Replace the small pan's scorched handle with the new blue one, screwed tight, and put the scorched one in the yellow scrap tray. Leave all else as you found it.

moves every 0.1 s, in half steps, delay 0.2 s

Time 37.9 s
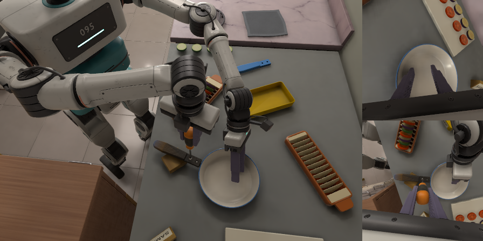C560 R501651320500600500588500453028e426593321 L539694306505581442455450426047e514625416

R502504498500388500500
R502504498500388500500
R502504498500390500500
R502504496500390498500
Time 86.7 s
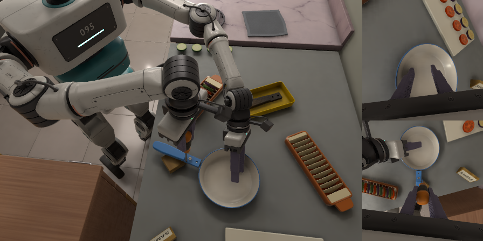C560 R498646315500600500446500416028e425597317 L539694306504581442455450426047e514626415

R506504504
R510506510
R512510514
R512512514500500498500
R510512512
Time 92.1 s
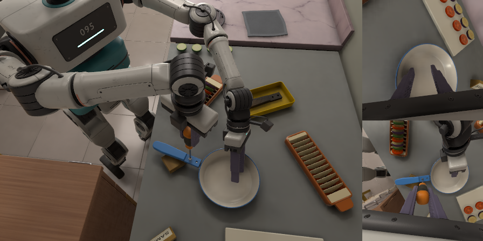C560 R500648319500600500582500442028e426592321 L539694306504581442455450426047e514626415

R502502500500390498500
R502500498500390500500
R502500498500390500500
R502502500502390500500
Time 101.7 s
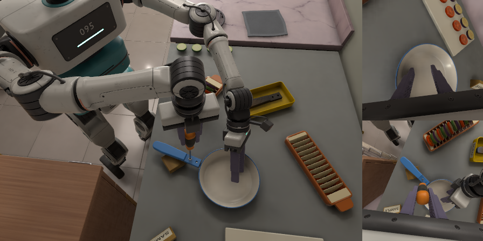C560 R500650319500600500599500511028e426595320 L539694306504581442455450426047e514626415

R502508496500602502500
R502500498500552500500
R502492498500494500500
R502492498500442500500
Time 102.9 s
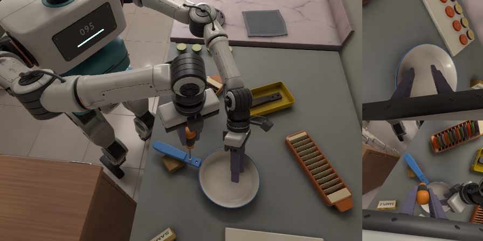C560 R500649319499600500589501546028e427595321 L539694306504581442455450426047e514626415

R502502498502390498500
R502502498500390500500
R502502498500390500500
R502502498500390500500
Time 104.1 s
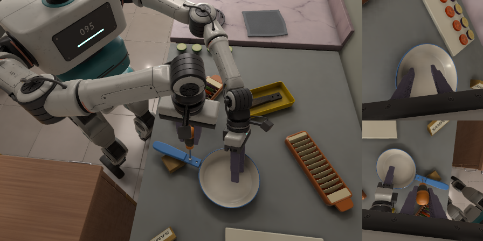C560 R500649319500600499401500515028e427598320 L539694306504581442455450426047e514626415

R502504498500394500500
R502510498502422500500
R502516498502454500500
R502512498500480500500
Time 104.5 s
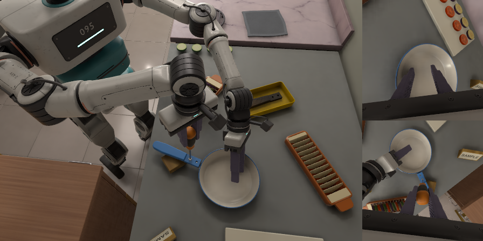C560 R500649319500600499422500438028e427598319 L539694306504581442455450426047e514626415

hold
hold
hold
R502510498500546500500
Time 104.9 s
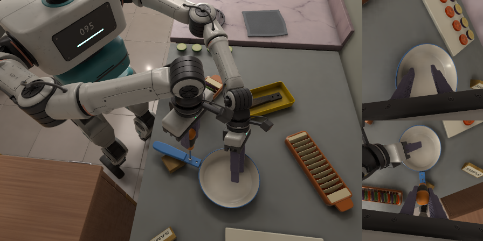C560 R500650319500600500437500423028e427599319 L539694306504581442455450426047e514626415

R502510498500594502500e498494502
R502510498500612502500
R502510498500612502500
R502510498500612502500
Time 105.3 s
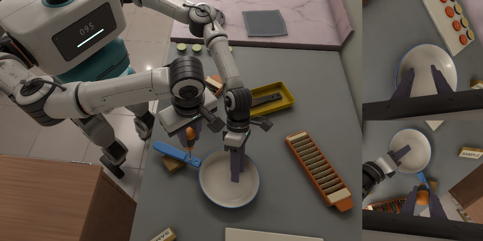C560 R500650319500600500410500457028e427598319 L539694306504581442455450426047e514626415

R502510498500612502500
R502510498498612502500
R502510498500614502500
R502510496500614502500
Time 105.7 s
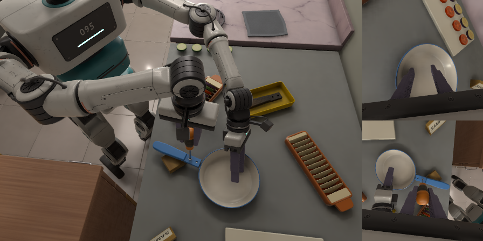C560 R500650319500600500407500538028e427597319 L539694306504581442455450426047e514626415

R502510498500612502500
R502510498498612502500
R502510498498612502500
R502510498500614502500
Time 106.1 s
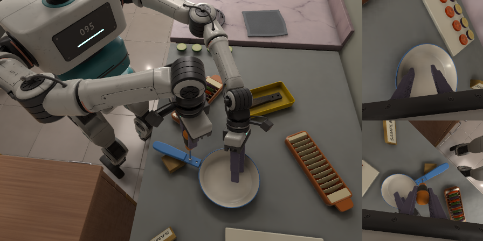C560 R500650319500600500466500594028e427597320 L539694306504581442455450426047e514626415

R502510498500614502500
R502510498500612502500
R502510498498612502500
R502510498498612502500
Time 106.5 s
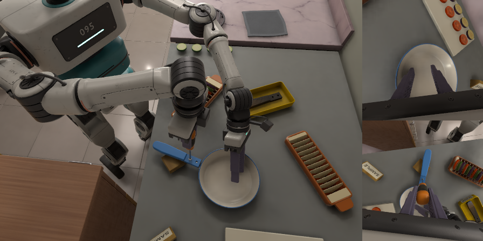C560 R500650319500600500548500588028e427596320 L539694306504581442455450426047e514626415

R502510498500612502500
R502510496500614502500
R502510498500614502500
R502510498500612502500
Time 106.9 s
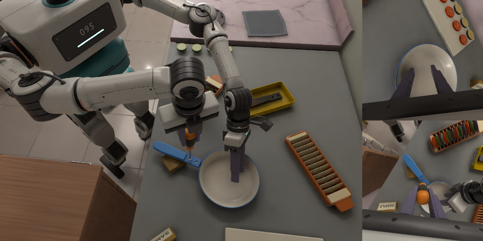C560 R500651319500600500597500524028e427595320 L539694306504581442455450426047e514626415

R502508498500602502500
R502500498500554502500
R502494498500494500500
R502492498500442500500
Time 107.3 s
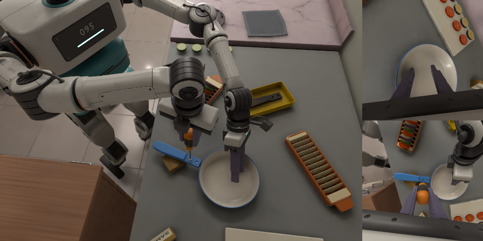C560 R500651319500600500587500451028e426594320 L539694306504581442455450426047e514626415

R502496498500408500500
R502502498500394500500
R502502500500390500500
R502500500500390498500
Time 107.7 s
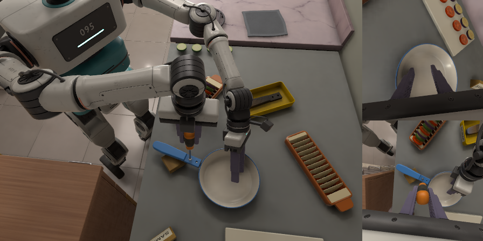C560 R500649319500600500600500498028e427594321 L539694306504581442455450426047e514626415

R502502498500390498500
R502502498500390500500
R502502498500390500500
R502502498502390500500
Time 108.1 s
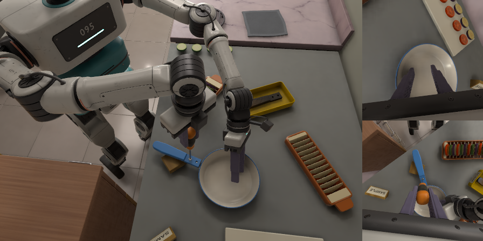C560 R500649319500600500568500573028e427595320 L539694306504581442455450426047e514626415

R502502498502390500500
R502502498500390500500
R502502498500390500500
R502500498500390500500
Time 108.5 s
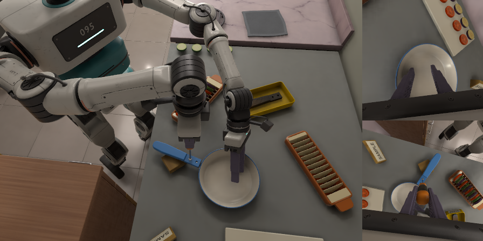C560 R500649319500600500491500600028e427597320 L539694306504581442455450426047e514626415

R502500500500390500500
R502502498502390500500
R502502498502390500500
R502502498500390500500
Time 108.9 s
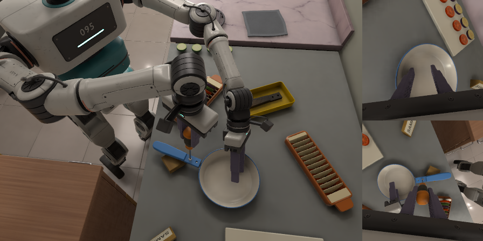C560 R500649319500600499420500560028e427597320 L539694306504581442455450426047e514626415

R502502498500390500500
R502502498502390500500
R502502500502390500500
R500502500500390500500
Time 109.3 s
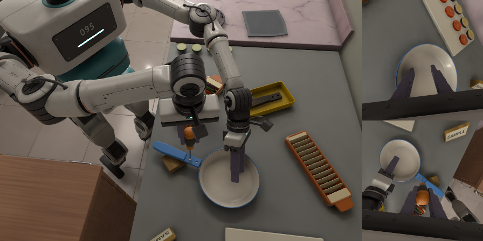C560 R500649319500600499402500481028e427598320 L539694306504581442455450426047e514626415

R500504498500396498500
R502510496500424500500
R502516498500454500500
R502512500500478500500
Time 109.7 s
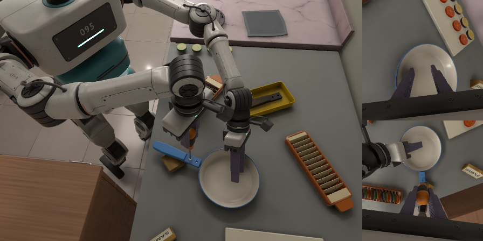C560 R500650319501600500444500417028e427599319 L539694306504581442455450426048e514626415

R502510498
hold
hold
R502510498500548502500e500494502
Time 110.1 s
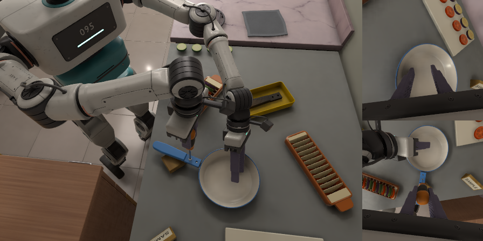C560 R500651319501600500457500410028e427600318 L539694306504581442455450426047e514626415

R502510498500594502500
R502510498500610502500
R502510498500612502500
R502510498500614502500
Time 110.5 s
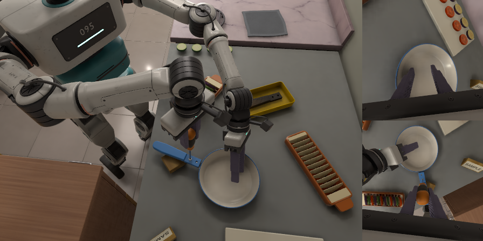C560 R500651319501600500422500437028e427598319 L539694306504581442455450426047e514626415

R502510498500614502500
R502510498500612502500
R502510498500612502500
R502510498500614502500
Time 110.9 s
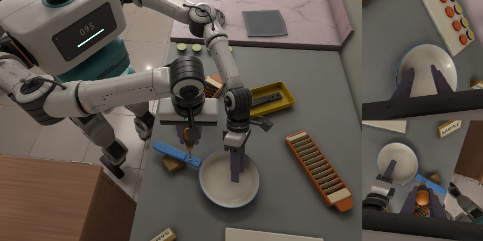C560 R500651319500600500401500516028e427598319 L539694306504581442455450426047e514626415

R502510498500614502500
R502510498500612502500
R502510498500612502500
R502510498500612502500
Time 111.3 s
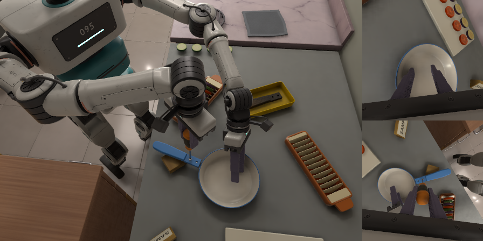C560 R500651319500600500446500584028e427597320 L539694306504581442455450426047e514626415

R502510498500612502500
R502510498500614502500
R502510498500614502500
R502510498500612502500
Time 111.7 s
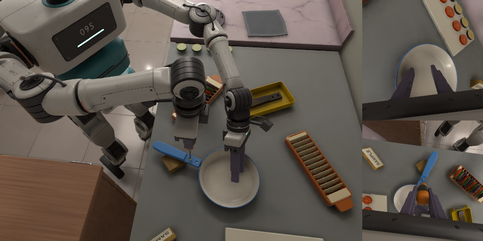C560 R500651319500600500525500597028e427597320 L539694306504581442455450426047e514626415

R502510498500612502500
R504510498500614502500
R504510498500614502500
R502510498500612502500
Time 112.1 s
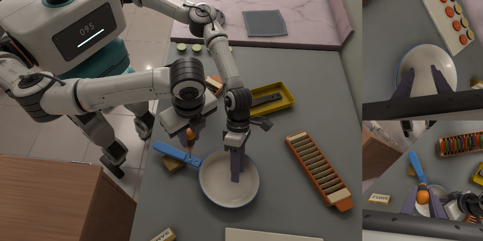C560 R500651319500600501589500546028e427596320 L539694306504581442455450426047e514626415

R502508498500602502500
R502502496500554502500
R502494498500494500500
R502492498500442500500
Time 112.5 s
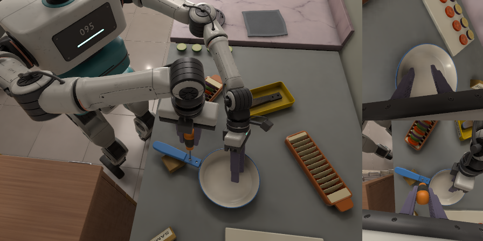C560 R500651319500600501596500473028e426595320 L539694306504581442455450426047e514626415

R502496498500408500500
R502502500500392500500
R502502498500390498500
R502502498500390498500
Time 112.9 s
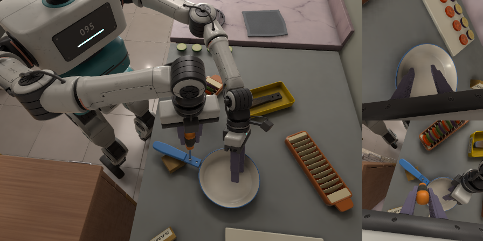C560 R500650319500600500598500522028e427595320 L539694306504581442455450426047e514626415

R502500498500390500500
R502502498500390500500
R502502500502390500500
R502502498500390500500
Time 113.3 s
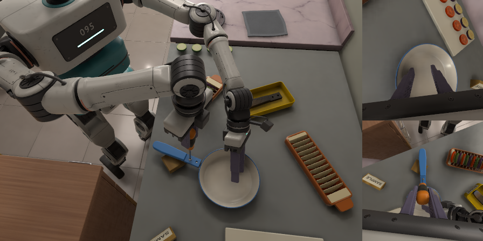C560 R500649319500600500549501587028e427596320 L539694306504581442455450426047e514626415

R502502498500390500500
R502502500500390500500
R502500498502390500500
R502500498502390500500
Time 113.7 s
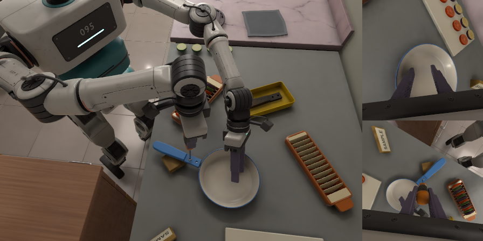C560 R500650319499600499468500595028e427597320 L539694306504581442455450426047e514626415

R502502498500390500500
R502502498500390498500
R502502498502390500500
R502502498500392500500
